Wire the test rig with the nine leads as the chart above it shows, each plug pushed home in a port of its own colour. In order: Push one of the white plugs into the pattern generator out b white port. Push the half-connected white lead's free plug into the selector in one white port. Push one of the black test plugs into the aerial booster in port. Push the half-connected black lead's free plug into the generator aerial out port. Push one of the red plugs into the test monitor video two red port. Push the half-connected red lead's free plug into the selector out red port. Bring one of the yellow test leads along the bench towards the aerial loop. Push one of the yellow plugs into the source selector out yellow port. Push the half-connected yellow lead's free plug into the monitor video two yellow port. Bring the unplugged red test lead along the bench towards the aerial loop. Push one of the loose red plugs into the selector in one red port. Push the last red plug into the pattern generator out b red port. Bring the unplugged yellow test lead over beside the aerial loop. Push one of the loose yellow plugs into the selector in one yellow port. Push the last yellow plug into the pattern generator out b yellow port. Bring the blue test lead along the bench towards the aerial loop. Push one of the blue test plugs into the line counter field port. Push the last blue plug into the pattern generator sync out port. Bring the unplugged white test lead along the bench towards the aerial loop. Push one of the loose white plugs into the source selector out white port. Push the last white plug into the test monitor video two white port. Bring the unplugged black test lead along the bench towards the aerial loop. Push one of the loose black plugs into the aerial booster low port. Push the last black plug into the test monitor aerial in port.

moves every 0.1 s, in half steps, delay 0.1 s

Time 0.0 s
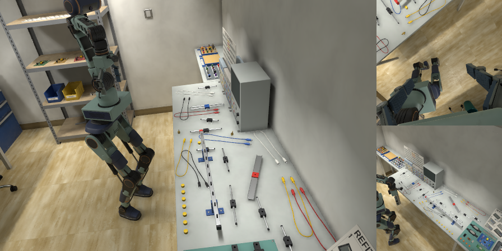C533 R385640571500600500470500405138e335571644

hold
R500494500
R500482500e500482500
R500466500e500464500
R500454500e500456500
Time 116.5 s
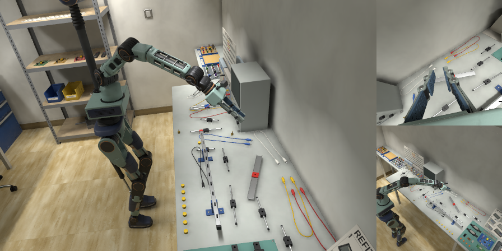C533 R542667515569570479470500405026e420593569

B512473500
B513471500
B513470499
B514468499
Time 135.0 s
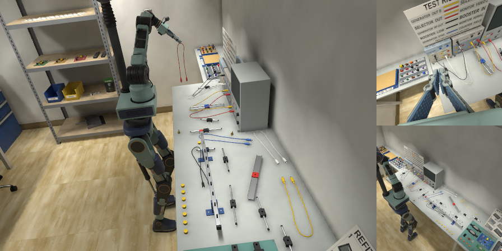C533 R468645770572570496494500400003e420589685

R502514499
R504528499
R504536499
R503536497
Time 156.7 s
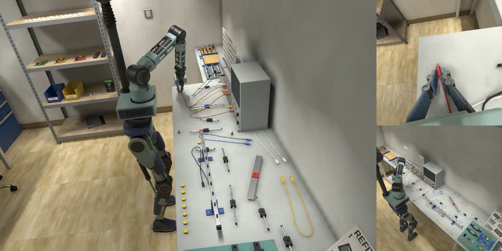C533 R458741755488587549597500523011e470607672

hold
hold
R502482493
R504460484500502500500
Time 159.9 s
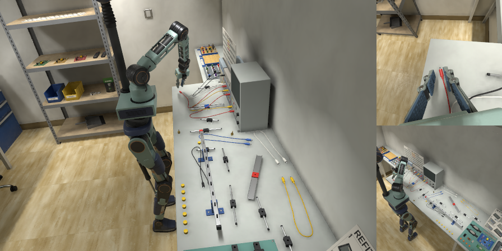C533 R460728751478587545590500544026e474600663

R501552502
R501552502
R501542502
R500530500
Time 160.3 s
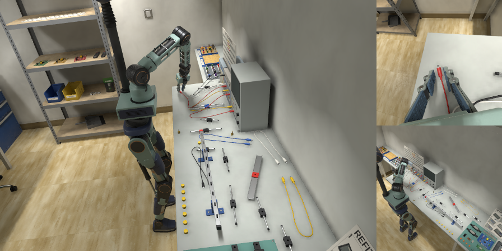C533 R460739752478587545590500544026e477608666

R499516498500500500500
hold
hold
R500508500498500501490
R500508500498500501490
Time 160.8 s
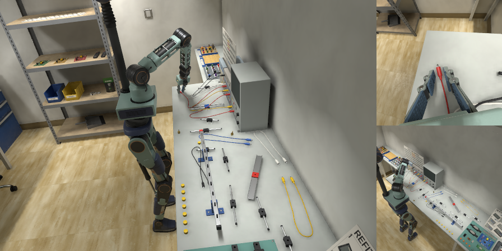C533 R460741751478586545590500544026e478611666

R500508500500500500490
R497508497500500500491
R497506497498500501492
R499506498498500501488
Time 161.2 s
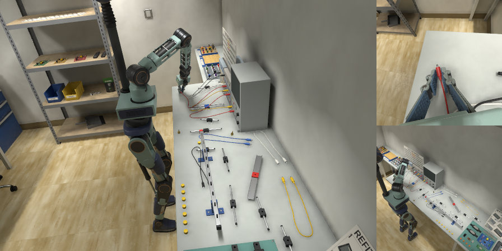C533 R460741752478586545590500544012e478612666

hold
hold
hold
hold
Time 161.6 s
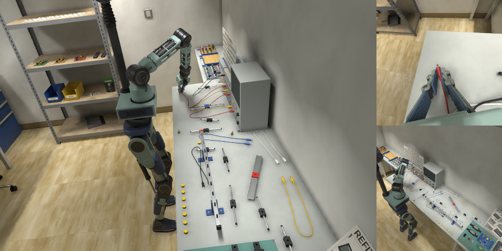C533 R460741752478586545590500544011e478612666

R504486491
R508464483498502501500
R518434481500510500500
R528420480500520500500
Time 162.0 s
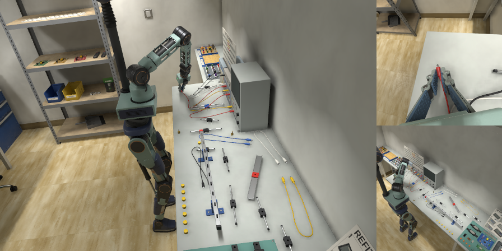C533 R461736749478587545590500543011e478608664

R542416487500534500500
R551422497498548501500
R552428501498554501500
R552432503500554500500
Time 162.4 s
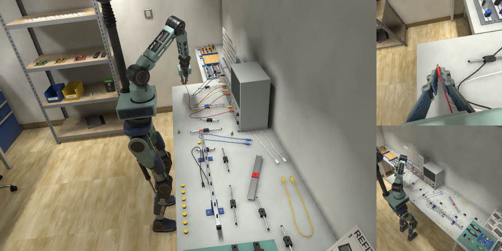C533 R471718747492587549599500515011e471591658

R556436502500556500500
R556446500498556501500
R554456500498556499500
R556466500499556498500
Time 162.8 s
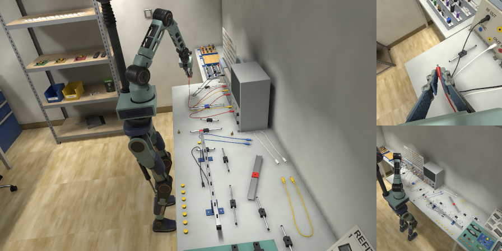C533 R483705747512587548596501473011e454578661

R558482499499556498500
R559496497499556498500
R559512495499556498500
R560526493498556499500e420560581
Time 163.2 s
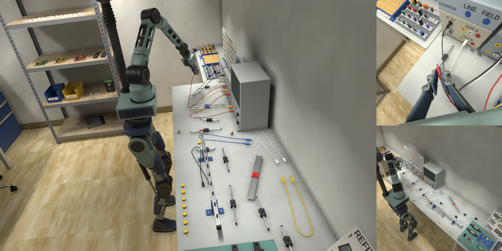C533 R496702747531587539577501436011e435577671

R560542493498556499500
R561554495499556498500
R562562490499556498500
R563566490499556498500
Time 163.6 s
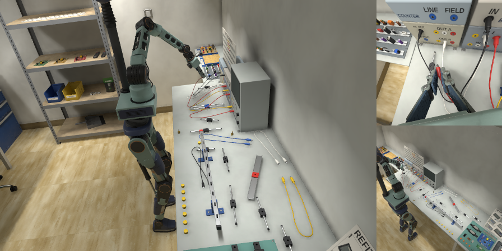C533 R509711745544587522543501410011e421593688

R566564491499550498500
R570564492499542498500
R571556494500530500500
R564546498500516500500
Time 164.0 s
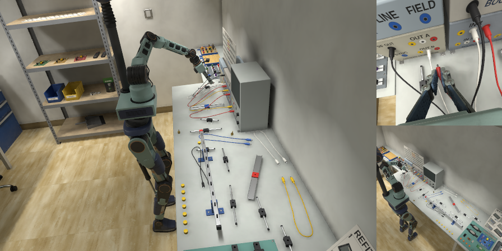C533 R523724744549587504509500400011e421619699

R549532500
R537524501
R521514501
hold
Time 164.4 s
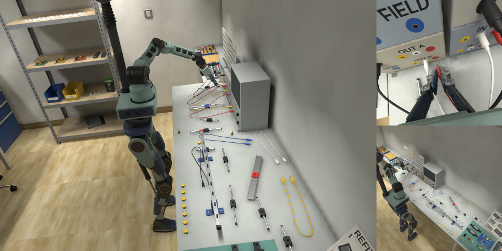C533 R533731744549587502505500400011e431631700

hold
R500498500
hold
R502498501
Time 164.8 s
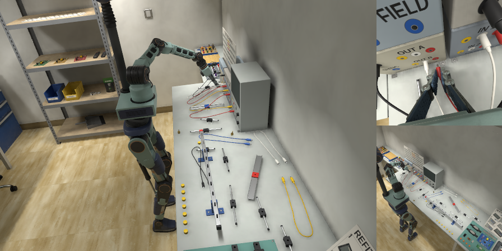C533 R534731744550587503506500400011e432631700

R511498503
R521496503
R521498503
R517498502502498499500
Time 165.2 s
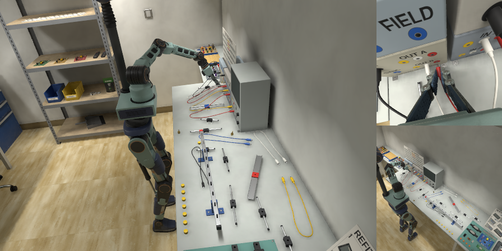C533 R537730744550587502505500400011e434632699

R513500501
R515500500
R521498501501500498500
R523496502501500496500
